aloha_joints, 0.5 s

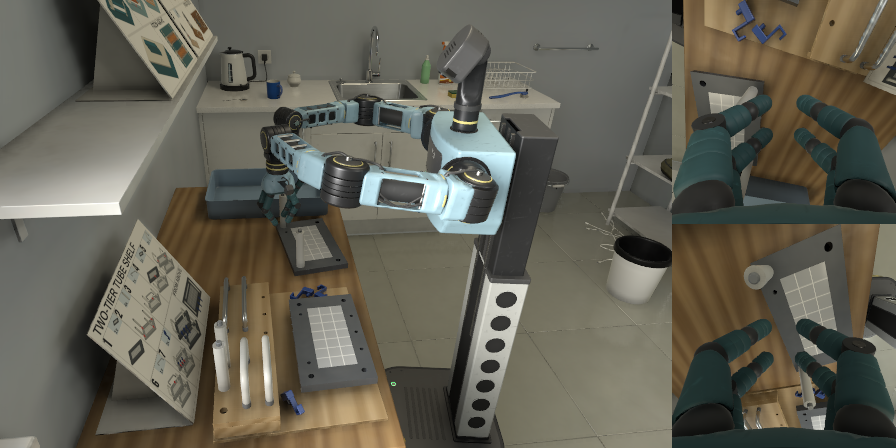R joints 87 46 -84 90 -92 94 44, 523 -223 200, 0 0 -100, -100 0 0, 22, tips 19 -19 131, 19 19 131, -19 19 131, -19 -19 131. L joints 99 13 -96 73 -81 90 88, 521 26 227, 0 2 -100, 88 47 1, 21, tips 19 19 131, 19 -19 131, -19 -19 131, -19 18 131. Torso joints 721. Base. Camera 337 1172 859, 2 -87 -49, -100 -4 2
[1.730, 0.225, -1.673, 1.281, -1.420, 1.571, 1.532, 0.19, 0.019, 0.019, 0.131, 0.019, -0.019, 0.131, -0.019, -0.019, 0.131, -0.019, 0.018, 0.131, 1.524, 0.798, -1.469, 1.569, -1.606, 1.637, 0.771, 0.19, 0.019, -0.019, 0.131, 0.019, 0.019, 0.131, -0.019, 0.019, 0.131, -0.019, -0.019, 0.131, 0.721, 0.000, 0.000, 0.000]

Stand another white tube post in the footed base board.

[1.726, 0.245, -1.666, 1.286, -1.412, 1.557, 1.594, 0.19, 0.019, 0.019, 0.131, 0.019, -0.019, 0.131, -0.019, -0.020, 0.131, -0.019, 0.019, 0.131, 1.525, 0.797, -1.470, 1.568, -1.606, 1.637, 0.771, 0.19, 0.019, -0.019, 0.131, 0.019, 0.019, 0.131, -0.019, 0.019, 0.131, -0.019, -0.019, 0.131, 0.721, 0.000, 0.000, 0.000]
